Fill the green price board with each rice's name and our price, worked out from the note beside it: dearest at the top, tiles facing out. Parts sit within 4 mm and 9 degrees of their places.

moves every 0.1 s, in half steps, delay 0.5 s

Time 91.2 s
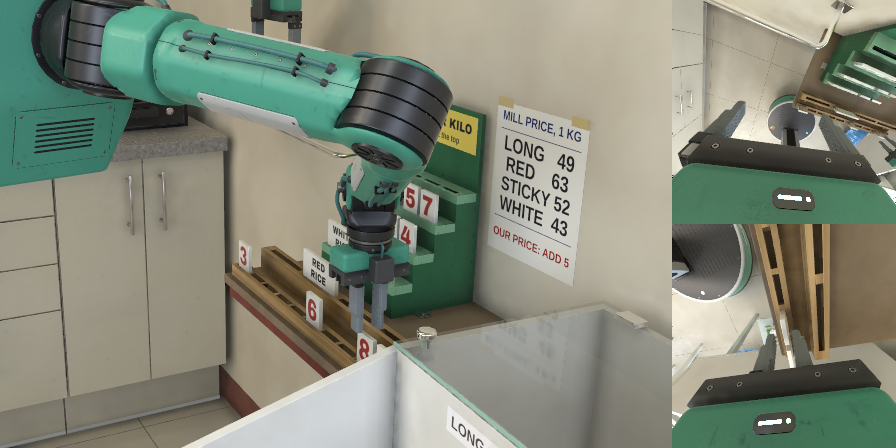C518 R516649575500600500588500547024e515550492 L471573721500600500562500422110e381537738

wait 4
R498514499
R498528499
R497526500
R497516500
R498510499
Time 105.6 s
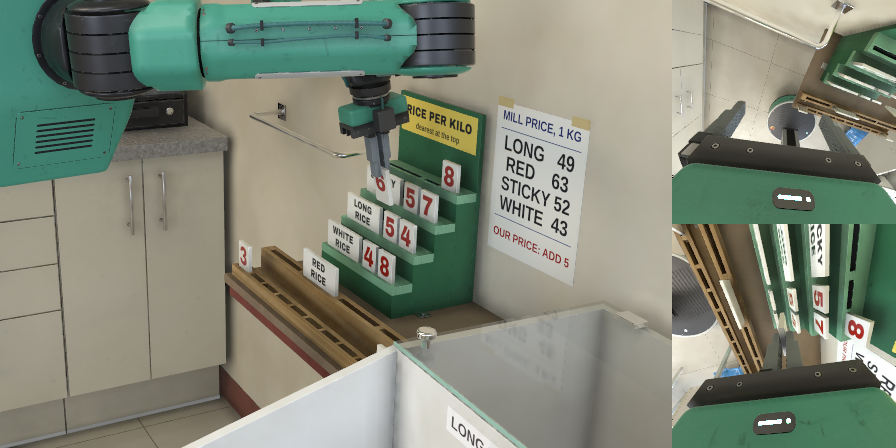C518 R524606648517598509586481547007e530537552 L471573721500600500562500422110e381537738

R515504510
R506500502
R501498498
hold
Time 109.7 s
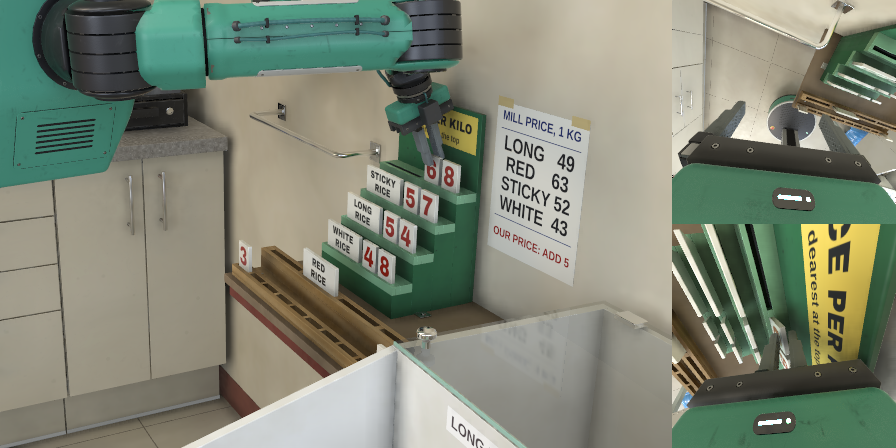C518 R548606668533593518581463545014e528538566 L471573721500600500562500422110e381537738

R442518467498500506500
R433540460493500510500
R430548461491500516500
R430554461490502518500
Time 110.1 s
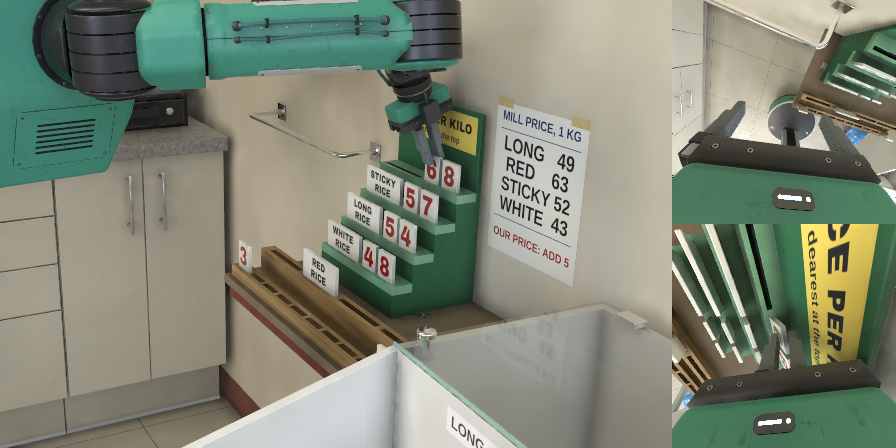C518 R547605668532593518581463545022e528537566 L471573721500600500562500422110e381537738

R431554462490502518500
R432554465490500518500
R432554465490500518500e500524500
R433556463490500518500 Le503498500
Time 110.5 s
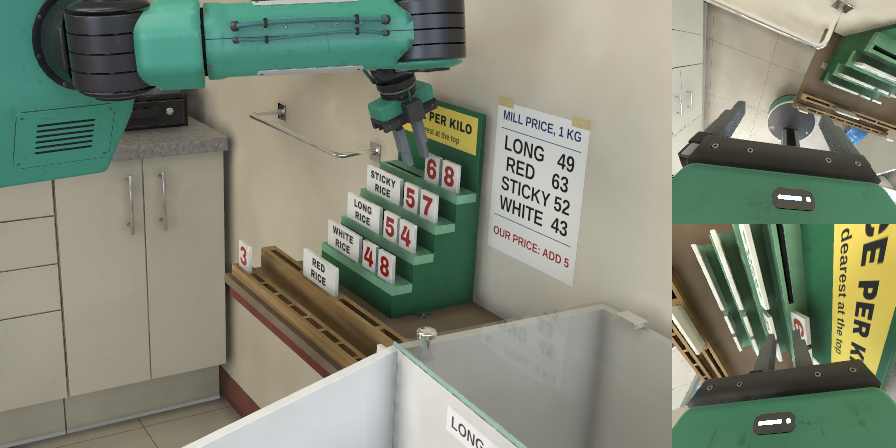C518 R537606662528595516583467546024e529538562 L471573721500600500562500422110e381537738

R435556464491500516500e498534503
R435558464491500516500 Le504496498
R435558464493500514500
R443546470495500507500
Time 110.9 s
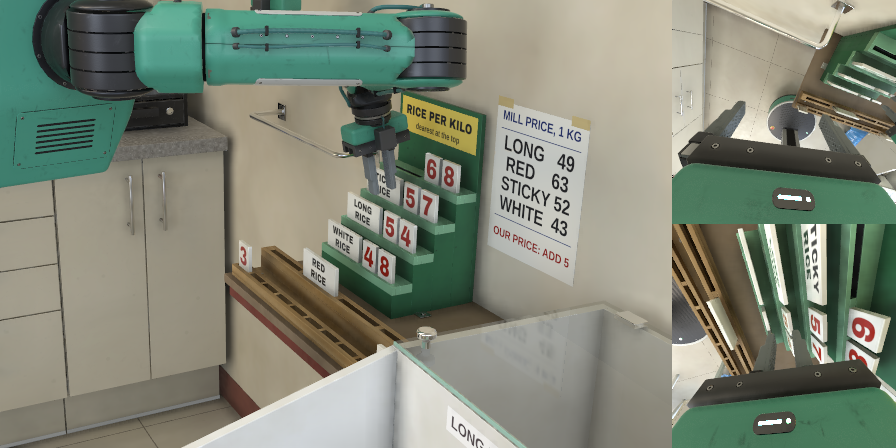C518 R522619655516598509587482547024e529544560 L471573721500600500562500422110e381537738

R452542474
R468528483
R481514489
hold
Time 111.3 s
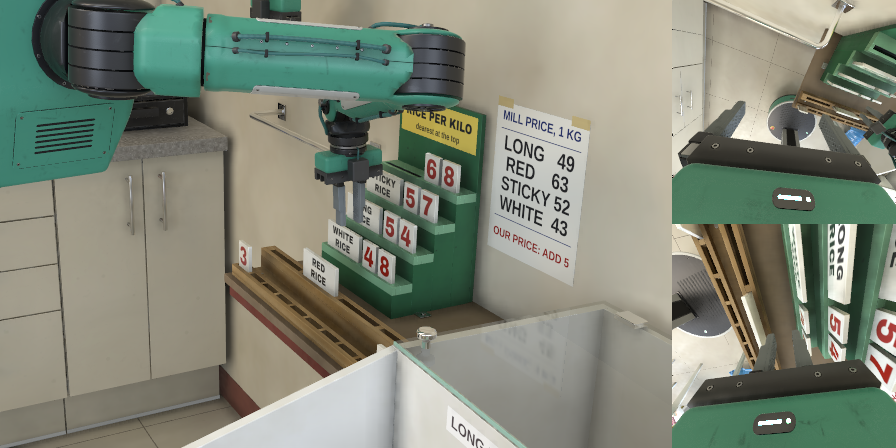C518 R508632647503600502588496547024e529551560 L471574721500600500562500422110e381537738

hold
hold
hold
hold
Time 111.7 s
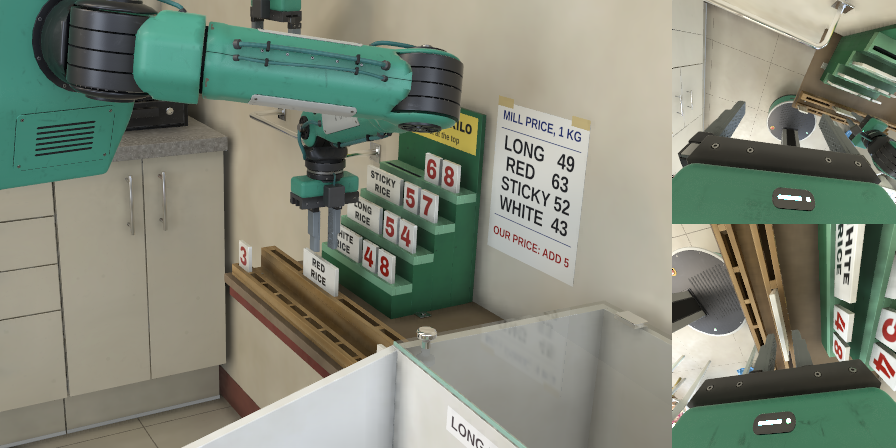C518 R498642642500600500588500547024e529556560 L471573721500600500562500422110e381536738

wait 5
R500514497
R500528497502500501500
R498528499
R498518499
R498510499
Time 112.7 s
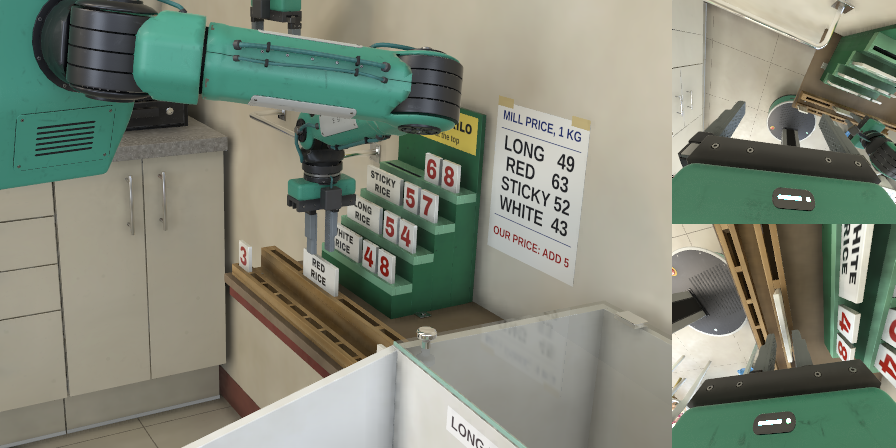C518 R497642641500600500588500548024e529557560 L471573721500600500562500422110e381537738

R500506497
hold
hold
R498500499500498500482
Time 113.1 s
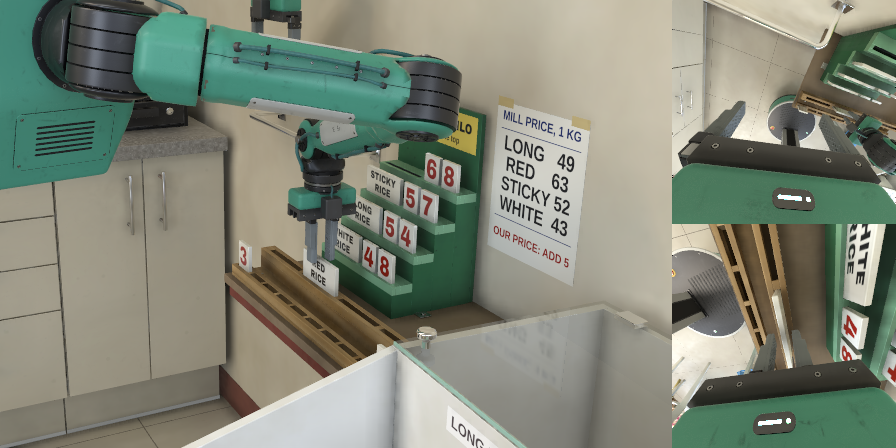C518 R497647641500600500588500547024e528559560 L471573721500600500562500422110e381537738

hold
R498498499500500500500
hold
hold
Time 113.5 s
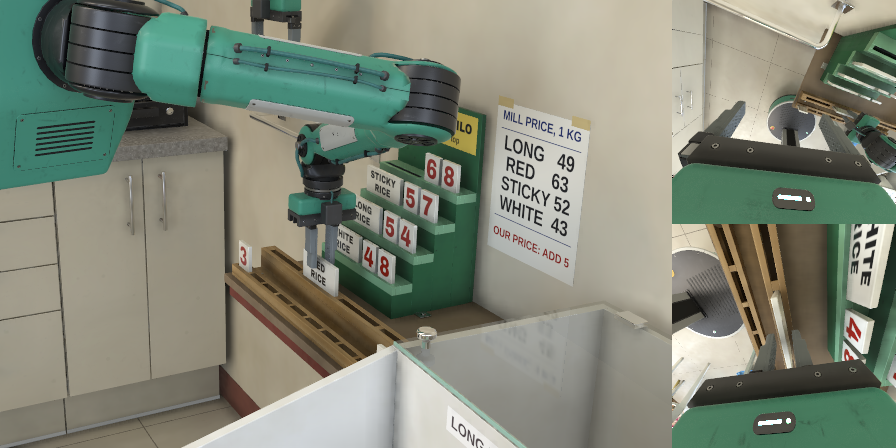C518 R497649641500600500588500547024e528560560 L471573721500600500562500422110e381536738

hold
R498482499
R500464500
R509446508e503466507
R518434523501500498500
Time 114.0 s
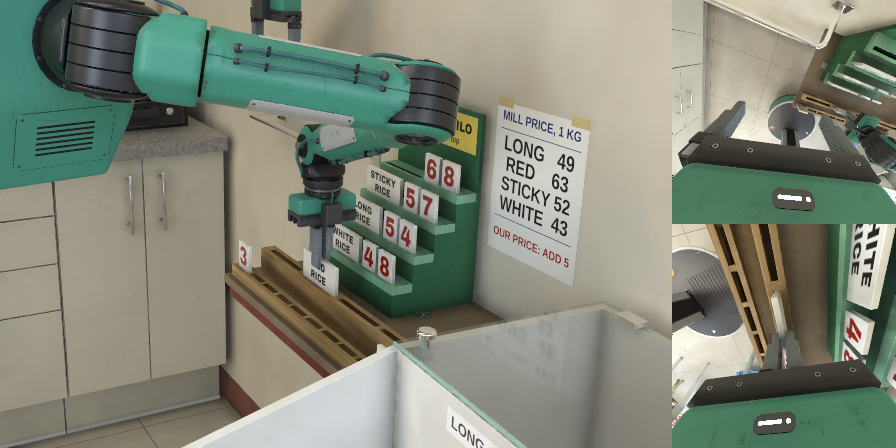C518 R497649641500600500588500548007e528560560 L471573721500600500562500422110e381537738

R527426538503500495500
R533424547504500491500
R536424554505500489500
R536426557506500487500
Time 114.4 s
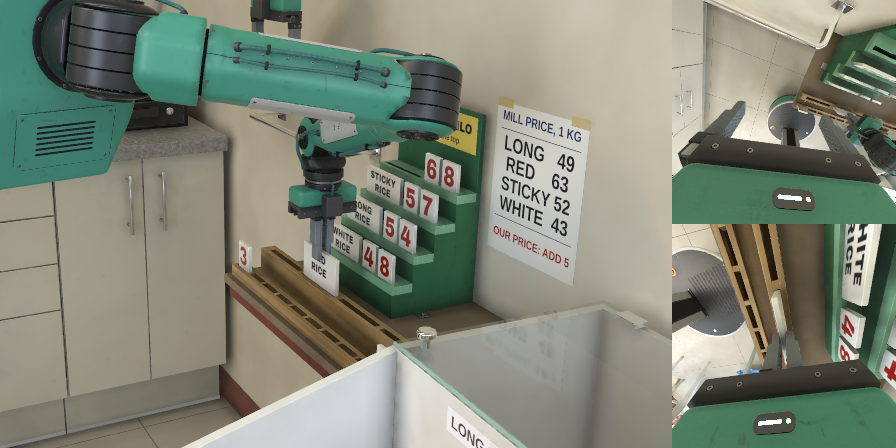C518 R498644642500600500588500548007e528559560 L471573721500600500562500422110e381536738

R536430557506500487500
R538430558507500490500
R539434559507500490500
R543436561506500487500
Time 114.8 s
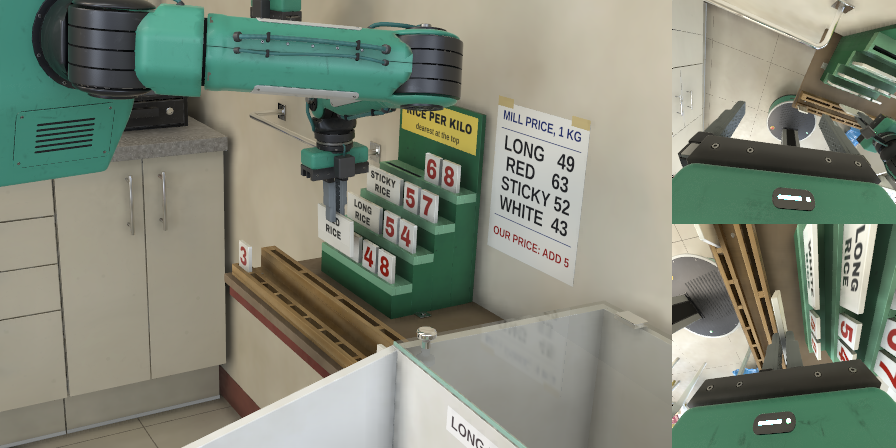C518 R504628651504600503588495548007e529550563 L471574721500600500562500422110e381536738

R546440564505500489500
R548448565506500492500
R547462562
R546478554
